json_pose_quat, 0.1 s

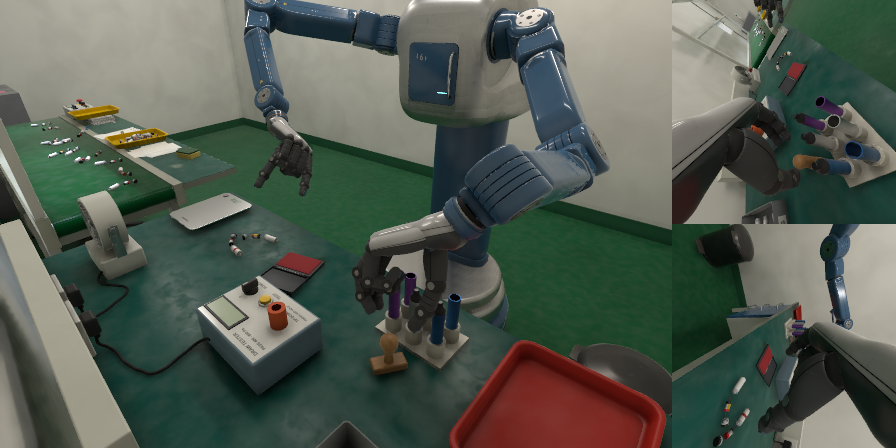R 744 -90 145, 68 21 -70, -28 96 2, 90, tips 21 -10 177, 22 142 178, 9 61 105, -14 57 94, -31 56 85. L 905 438 117, 34 3 -94, -10 99 0, 57, tips 21 -27 176, 33 -105 178, 9 -106 178, -14 -57 94, -30 -55 85. Camera 1307 745 564, -59 -65 -48, -72 69 -5
{"right": {"position": [0.744, -0.090, 0.145], "rotation": [0.382, -0.126, 0.913, 0.063], "gripper": 0.090, "thumb": [0.021, -0.010, 0.177], "index": [0.022, 0.142, 0.178], "middle": [0.009, 0.061, 0.105], "ring": [-0.014, 0.057, 0.094], "little": [-0.031, 0.056, 0.085]}, "left": {"position": [0.905, 0.438, 0.117], "rotation": [0.172, -0.051, 0.984, 0.007], "gripper": 0.057, "thumb": [0.021, -0.027, 0.176], "index": [0.033, -0.105, 0.178], "middle": [0.009, -0.106, 0.178], "ring": [-0.014, -0.057, 0.094], "little": [-0.030, -0.055, 0.085]}}

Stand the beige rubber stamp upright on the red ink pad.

{"right": {"rotation": [0.381, -0.126, 0.914, 0.064], "little": [-0.030, 0.056, 0.085]}, "left": {"position": [0.916, 0.440, 0.091], "gripper": 0.050, "thumb": [0.021, -0.031, 0.176], "index": [0.033, -0.102, 0.178], "middle": [0.009, -0.102, 0.178], "little": [-0.030, -0.056, 0.085]}}
